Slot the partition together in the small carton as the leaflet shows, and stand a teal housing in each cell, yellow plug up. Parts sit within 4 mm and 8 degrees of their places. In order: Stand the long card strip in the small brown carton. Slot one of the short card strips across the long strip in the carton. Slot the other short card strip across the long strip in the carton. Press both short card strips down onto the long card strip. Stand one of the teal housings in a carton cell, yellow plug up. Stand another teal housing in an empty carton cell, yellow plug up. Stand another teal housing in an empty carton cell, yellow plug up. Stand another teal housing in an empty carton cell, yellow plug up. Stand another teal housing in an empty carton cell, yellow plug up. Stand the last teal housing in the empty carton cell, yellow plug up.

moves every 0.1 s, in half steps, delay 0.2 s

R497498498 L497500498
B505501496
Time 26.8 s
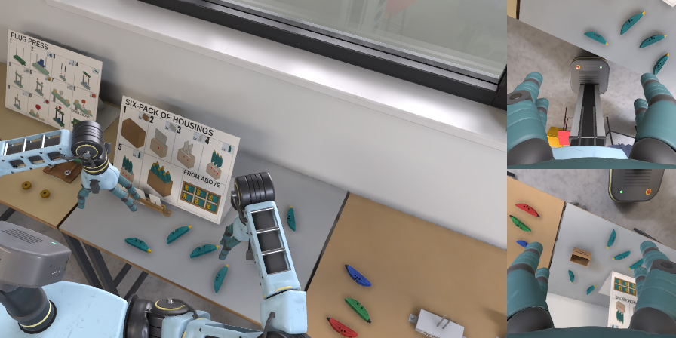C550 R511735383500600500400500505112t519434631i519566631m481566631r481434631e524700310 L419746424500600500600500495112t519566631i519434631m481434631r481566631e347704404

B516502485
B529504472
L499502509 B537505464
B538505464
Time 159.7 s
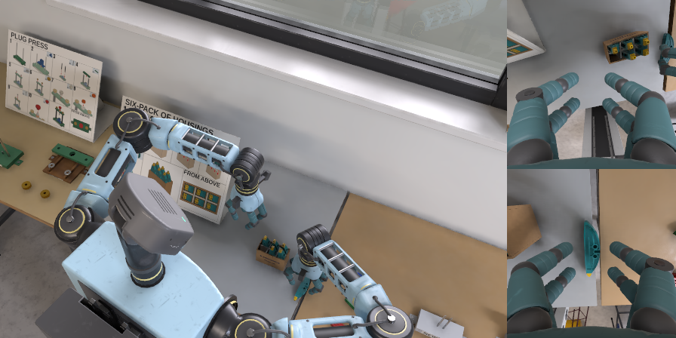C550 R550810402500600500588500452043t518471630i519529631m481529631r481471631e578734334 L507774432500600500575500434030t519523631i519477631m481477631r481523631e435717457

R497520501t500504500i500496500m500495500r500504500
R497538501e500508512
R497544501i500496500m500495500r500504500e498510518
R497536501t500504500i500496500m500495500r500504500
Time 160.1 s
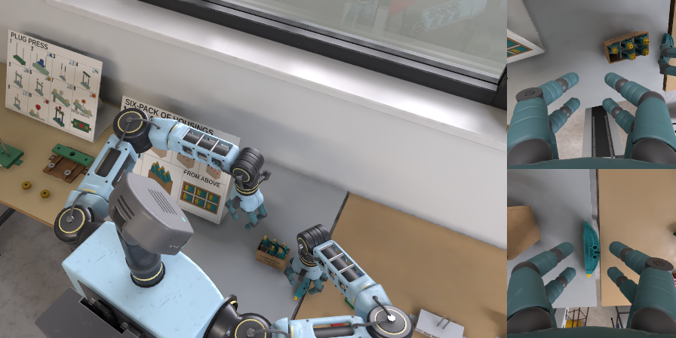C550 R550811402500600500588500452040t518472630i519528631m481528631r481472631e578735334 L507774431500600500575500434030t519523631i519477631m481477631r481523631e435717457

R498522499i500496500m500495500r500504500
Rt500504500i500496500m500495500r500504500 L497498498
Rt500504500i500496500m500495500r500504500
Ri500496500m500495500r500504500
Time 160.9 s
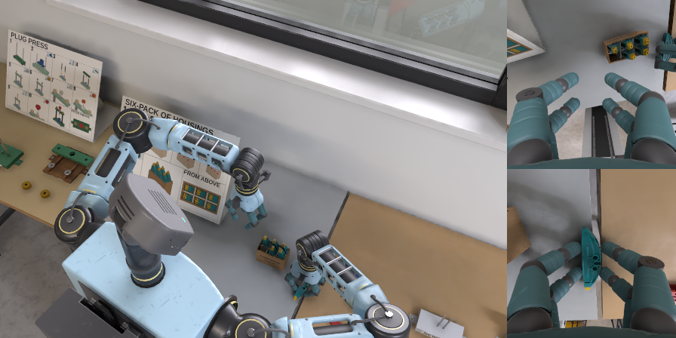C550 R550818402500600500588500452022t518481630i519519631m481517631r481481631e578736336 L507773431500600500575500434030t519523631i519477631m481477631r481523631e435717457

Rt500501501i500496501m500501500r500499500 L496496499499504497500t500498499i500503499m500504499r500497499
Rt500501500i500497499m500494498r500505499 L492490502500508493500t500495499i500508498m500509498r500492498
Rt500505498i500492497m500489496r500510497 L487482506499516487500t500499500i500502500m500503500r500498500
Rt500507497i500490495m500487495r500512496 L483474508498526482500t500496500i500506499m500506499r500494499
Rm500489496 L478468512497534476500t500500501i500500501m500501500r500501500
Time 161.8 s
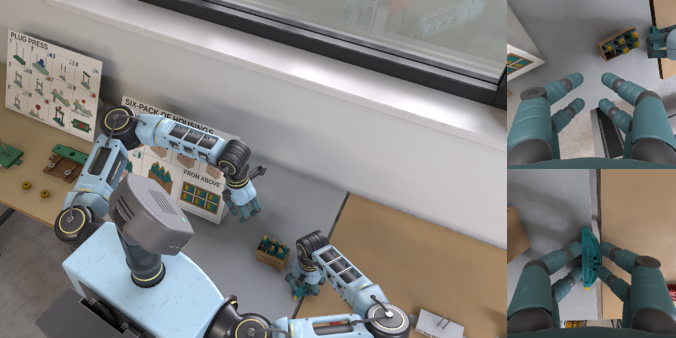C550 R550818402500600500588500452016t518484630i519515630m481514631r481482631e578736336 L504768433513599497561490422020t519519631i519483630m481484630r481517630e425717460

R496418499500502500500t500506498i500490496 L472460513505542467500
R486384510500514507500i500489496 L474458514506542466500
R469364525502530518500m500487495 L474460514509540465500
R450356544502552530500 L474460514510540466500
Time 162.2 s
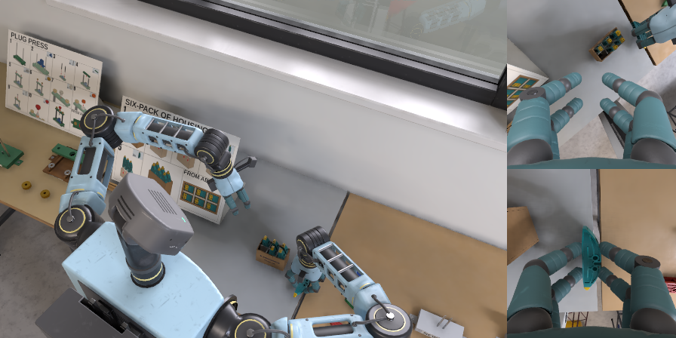C550 R550811403500600500588500452016t518484630i519515630m481514631r481482631e578734335 L501762435530595493538481409023t519520631i519480631m481481631r481520631e412720462

R430358559499568542500e495458530 L475462512511540464500
R418364570495580552500 L477462513513538466500
R411370578489586557500 L478464512514538464500
R408376581484588561500 L480466513517536463500
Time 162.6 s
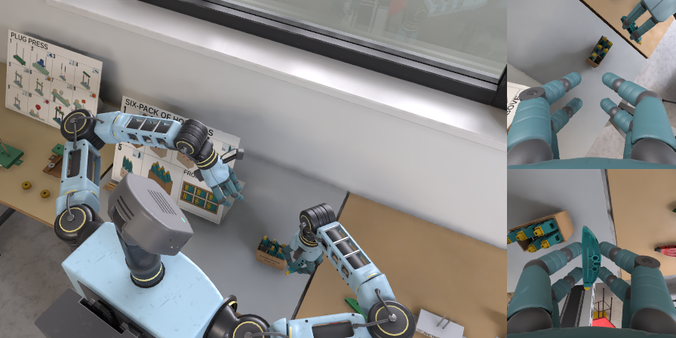C550 R543789408487599503573512433016t518484630i519515630m481514631r481482631e578728336 L497755438546588489512482402024t519520631i519480631m481480631r481520631e399723461

R407378580477586564500 L482470510519534464500
R407386580471582565500 L488476507516528468500
R408396578466578566500 L497486505515522474500
R420426570466568559500 L506498502510516481500
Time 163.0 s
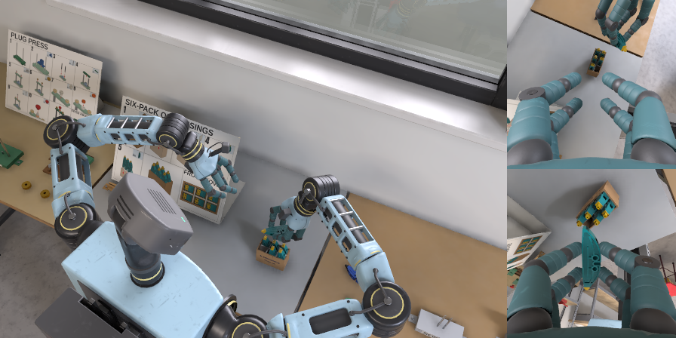C550 R528768421459591509528522407016t518484630i519515630m481514631r481482631e576723344 L494749440561578485488491401024t519520631i519480631m481480631r481520631e388727459

R438466555471552548500 L511506498
R460496536479534532500 L512510496
R479506517490518519500
hold
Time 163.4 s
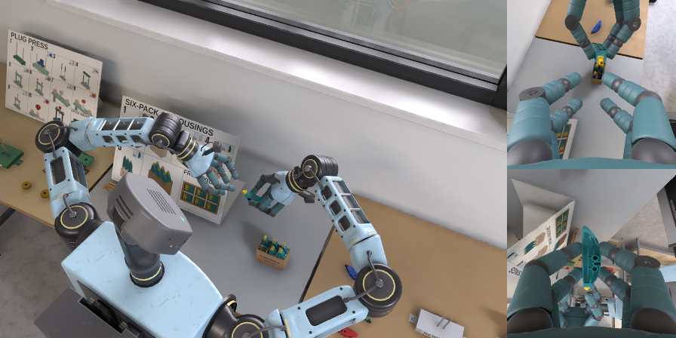C550 R514755433436576515485506401016t518484630i519515630m481514631r481482631e573722353 L495748441569571484477500403024t519520631i519480631m481480631r481520631e384730457

R497502498
hold
hold
hold
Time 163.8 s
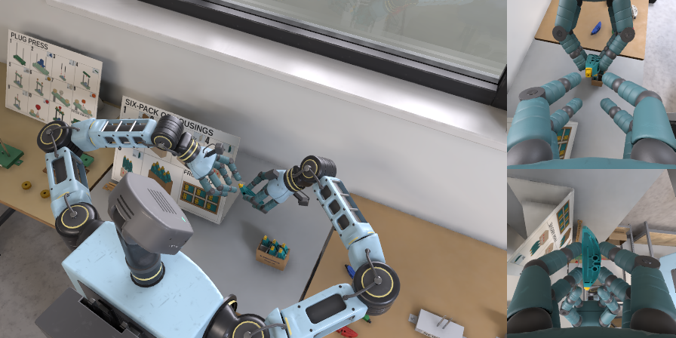C550 R512755436431571516477500403016t518484630i519515630m481514631r481482631e573724354 L496749440569570484477500403024t519520631i519480631m481480631r481520631e384730458

hold
L502500497
R499500497
hold
hold
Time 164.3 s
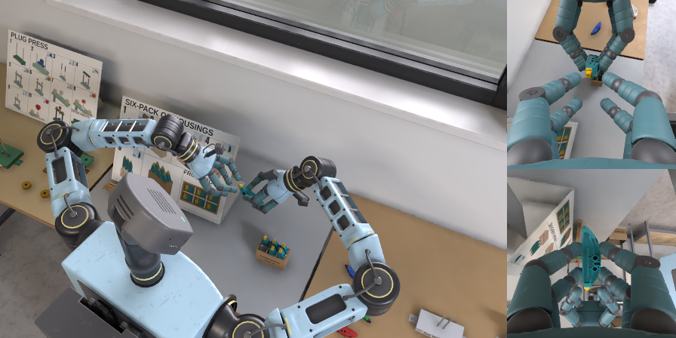C550 R512755436431571516477500403016t518484630i519515630m481514631r481482631e573724354 L496749440569570484477500403024t519520631i519480631m481480631r481520631e384730458

hold
L510508499497502501500t500495500i500505500m500505500r500496500
L518516502496504499500
L518516502496504499500t500495500i500505500r500496500
L510510499t500495500i500505500m500505500r500496500
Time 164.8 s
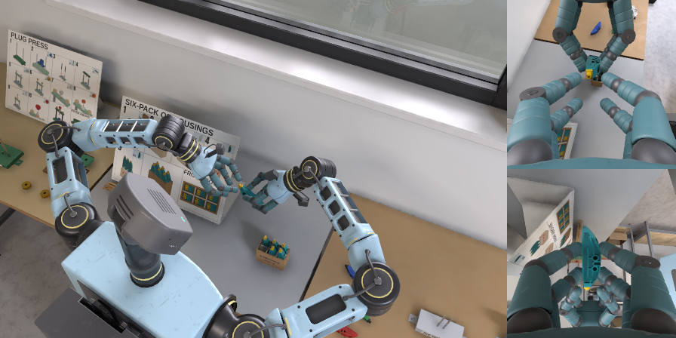C550 R512756436431571516477500403016t518484630i519515630m481514631r481482631e573724354 L497750440569570483477499403020t519518631i519482631m481482631r481519631e385730458

Lt500495500i500505500m500505500r500496500
Lt500495500i500505500m500505500r500496500
Lt500495500i500505500m500505500r500496500
Lt500499500i500505500m500505500r500496500
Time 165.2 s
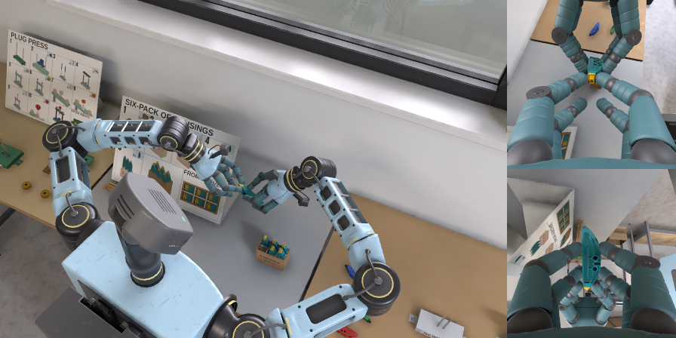C550 R512756436431571516477500403016t518484630i519515630m481514631r481482631e573724354 L499751441569570481475498403008t519512631i519488631m481488631r481514631e387731459

Li500500499m500505500r500496500
Li500500499m500505500r500496500
Lr500496500
Lr500496500
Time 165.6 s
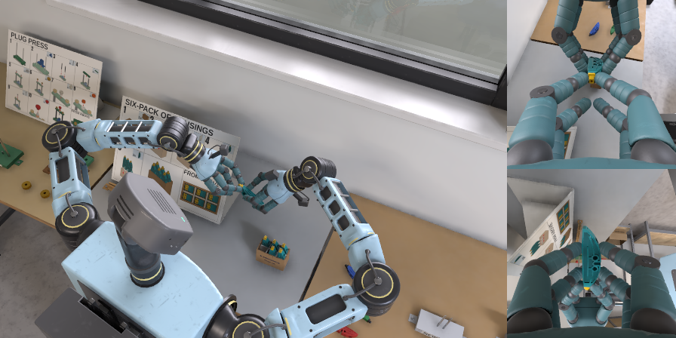C550 R512756436431571516477500403016t518484630i519515630m481514631r481482631e573724354 L499751441569570481475498403006t519511632i519489632m481493631r481510631e387731459

Lt500498499i500502499r500499499
Lt500494498i500507498m500507497r500495498
Lt500491496i500512495m500512494r500490495
Lt500491496i500514494m500513493r500488494
hold
R501498496t500504499i500494498m500493498r500507498 Lm500512494
R503494495t500501500i500499500m500499500r500501500
R512488493t500498500i500502500m500502500r500498500 L496502499
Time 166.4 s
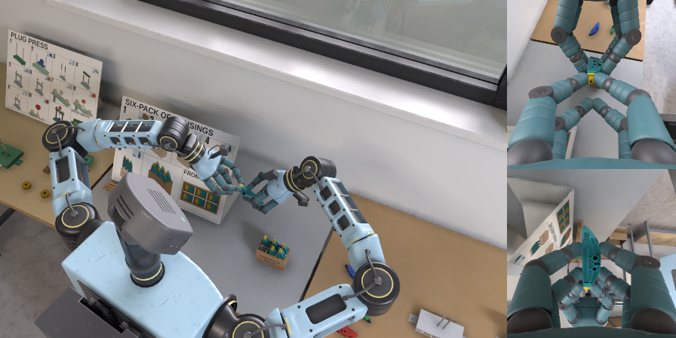C550 R512756436431571516477500403016t518484630i519515630m481514631r481482631e573724354 L499751441569570481475498403003t519509631i519490631m481496631r481507630e387731459

R522478493t500496500i500504500m500504500r500496500e501486491 L490508501
R538470489499500494500t500492500i500508500m500511500r500493500e500480493 L484514499497496505500
R562470486495500485500i500508500m500511499 L479516496489486517500
R589478485493500471500m500507500r500496500 L488518485480470530500
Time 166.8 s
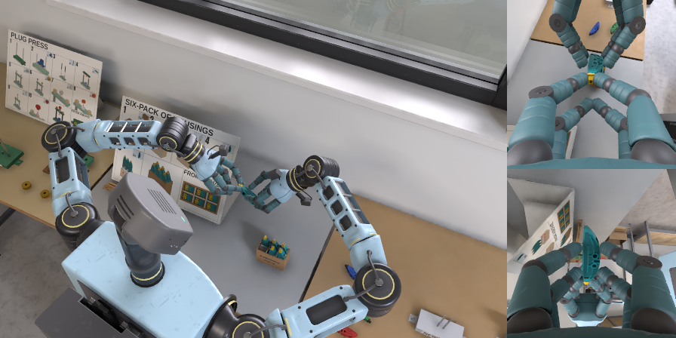C550 R514753435431571517477500403022t518481631i519518631m481517631r481479631e573724353 L498752441569570481475498403003t519509631i519490631m481496631r481507630e386731458

R616496483489500455500 L508522474471454543500e560466518
R636512482486498441500 L531524463469440554500
R646522481483498431500 L545528458469430558500
R646528481482500429500 L551528455473426559500
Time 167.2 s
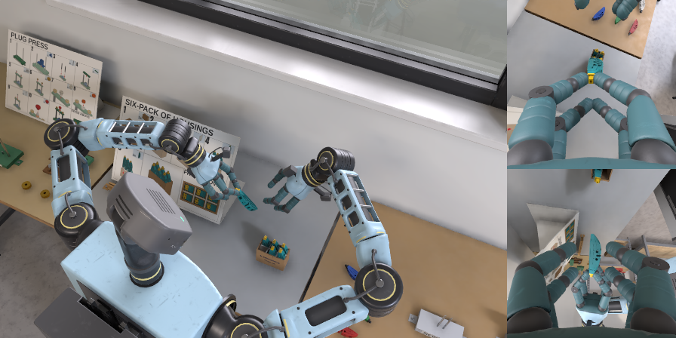C550 R529751433444582513477500403034t518475631i519525631m481526631r481474631e573719351 L497756439559579483494483402003t519509631i519490631m481496631r481507630e389730459

R639528482482500429500 L552528453480422556500
R624526483485500435500e487472508 L552528453484420554500
R600520487488500446500 L552530453489416553500
R570514489492500461500 L552532453495416552500
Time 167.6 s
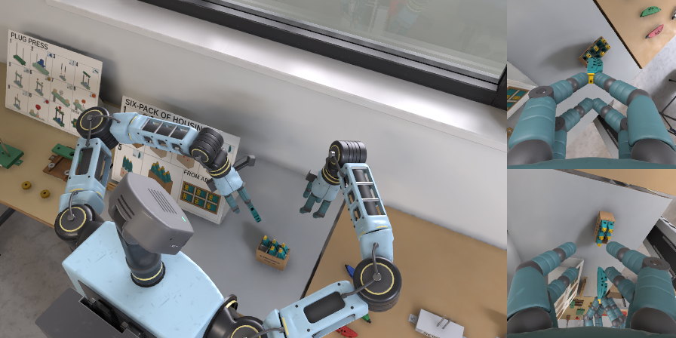C550 R553756430478598505477499403035t518475631i519525631m481526631r481474631e572714352 L505761432536593489541474412003t519509631i519490631m481496631r481507630e410721462

R538508494 L551532455500418548500
R515504495499500487500 L545534460505428539500
L531538470506446528500
L517534482505468515500
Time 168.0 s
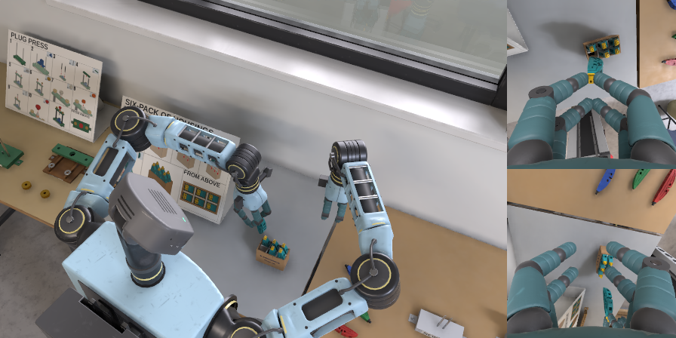C550 R565759428498600500477500403035t518475631i519525631m481526631r481474631e571711352 L513766425510599497581490442003t519509631i519490631m481496631r481507630e434715456

L504522491503484507500
R494498501
hold
L498500499
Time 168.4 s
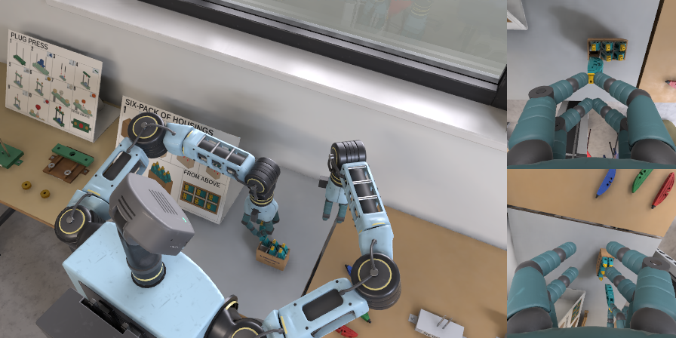C550 R565759428500600500477500403035t518475631i519525631m481526631r481474631e570711352 L516772422500600500591500459003t519509631i519490631m481496631r481507630e445715451

R498498499
L498500499
L498510499499500502500
L499524497501500503500
L501540498499500504500
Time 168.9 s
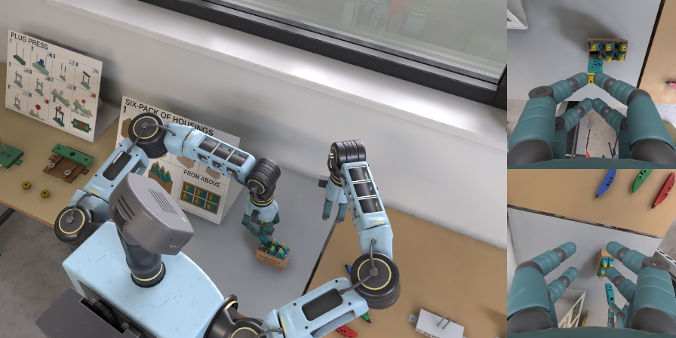C550 R566759428500600500477500403035t518475631i519525631m481526631r481474631e570711352 L517772422500600501591500459003t519509631i519490631m481496631r481507630e446715451

L502550497
L499556497501500503500
L497558498
L496560499
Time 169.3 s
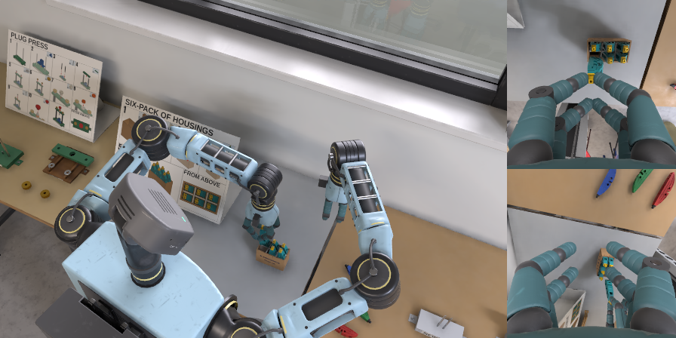C550 R565759428500600500477500403035t518475631i519525631m481526631r481474631e570711352 L517777422498600500591502459003t519509631i519490631m481496631r481507630e447717451

L496560499
L498558499e507522500
L498556499
L498548499
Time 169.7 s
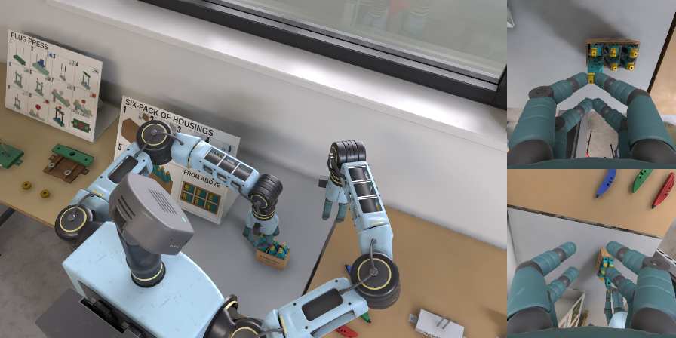C550 R565759428500600500477500403035t518475631i519525631m481526631r481474631e570711352 L517787422497600501591503459003t519509631i519490631m481496631r481507630e449722451

L496538499
L496524499
hold
hold
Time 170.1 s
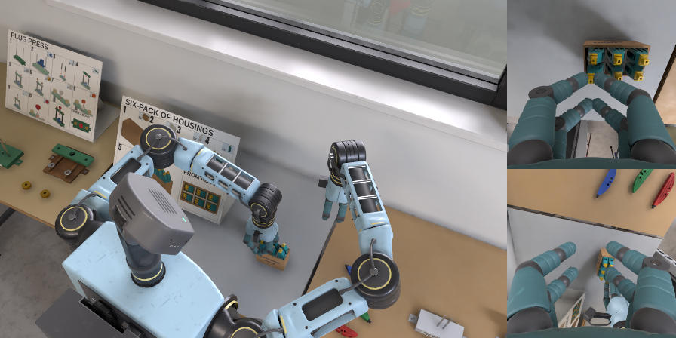C550 R566759428500600500477500403035t518475631i519525631m481526631r481474631e570711352 L517796422497600501591503459003t519509631i519490631m481496631r481507630e450725451

hold
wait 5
L497494501t500496499i500508497m500507497r500493497
L497486501t500499500i500501500m500501500r500499500
L497468501t500502500i500498500m500498500r500502500
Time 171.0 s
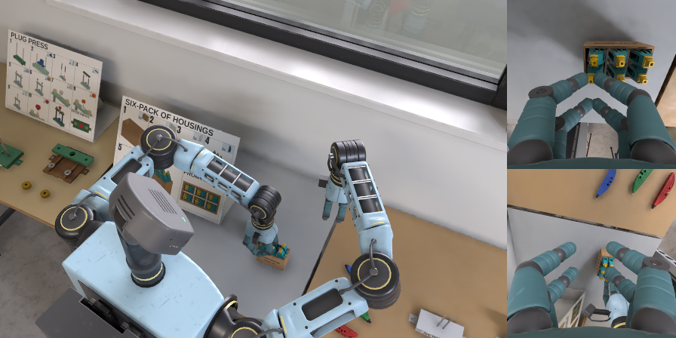C550 R566759428500600500477500403035t518475631i519525631m481526631r481474631e570711352 L517797422497600501591503459003t519509631i519490631m481496631r481507630e450725451

L496450499t500504500i500496500m500496500r500504500
L498426503t500509500i500491500m500487500r500509500
L500410507t500509500i500491500m500488500r500509500
L503408514t500505500i500496500m500490500
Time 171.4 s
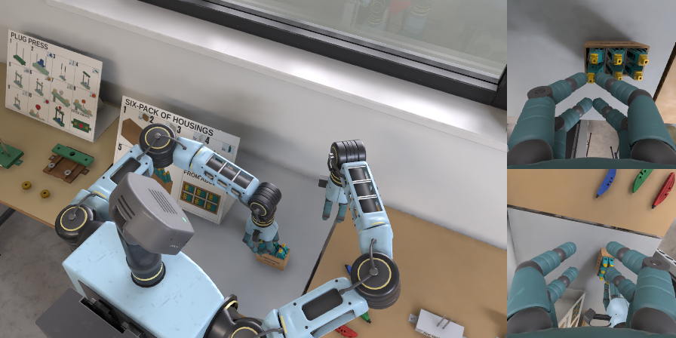C550 R566759428500600500477500403035t518475631i519525631m481526631r481474631e570711352 L517793422497600501591503459008t519511631i519487631m481494631r481509631e449724451

L503420517
L502448511
Lr500501500
hold
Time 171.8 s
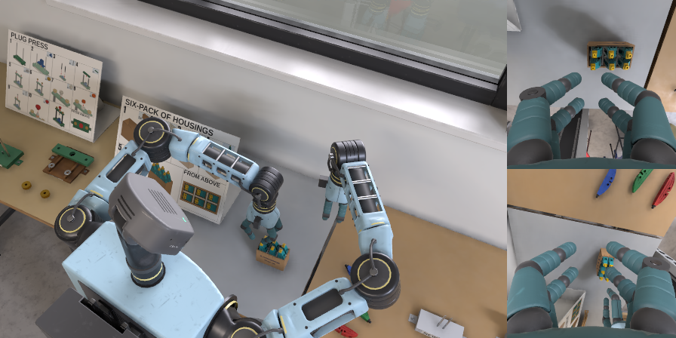C550 R565759428500600500477500403035t518475631i519525631m481526631r481474631e570711352 L518779424497600501591503459022t519519631i519481631m481482631r481518631e448718451

hold
hold
hold
hold
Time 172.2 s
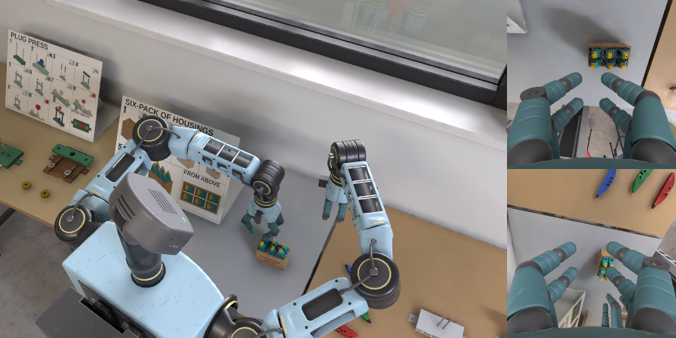C550 R566759428500600500477500403035t518475631i519525631m481526631r481474631e570711352 L518776424497600501591503459021t519519631i519481631m481482631r481519631e448717450

hold
hold
hold
hold
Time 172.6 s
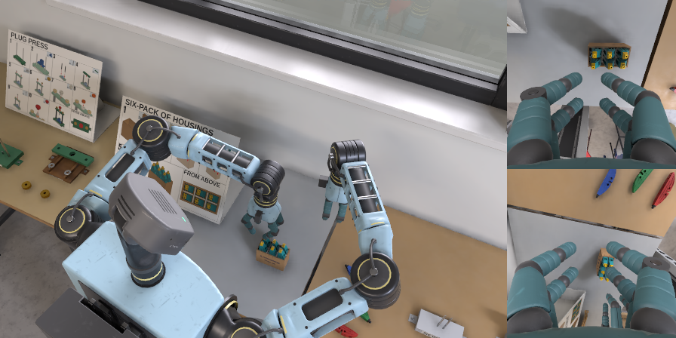C550 R566759428500600500477500403035t518475631i519525631m481526631r481474631e570711352 L518776424497600501591503459021t519519631i519481631m481481631r481519631e448717450

hold
hold
hold
hold
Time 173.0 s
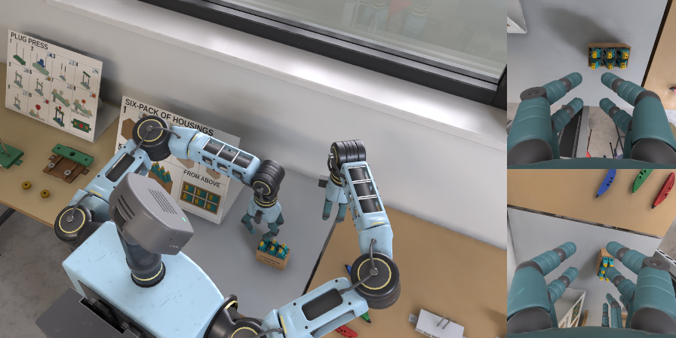C550 R566759428500600500477500403035t518475631i519525631m481526631r481474631e570711352 L518776424497600501591503459021t519519631i519481631m481481631r481519631e448717450

done
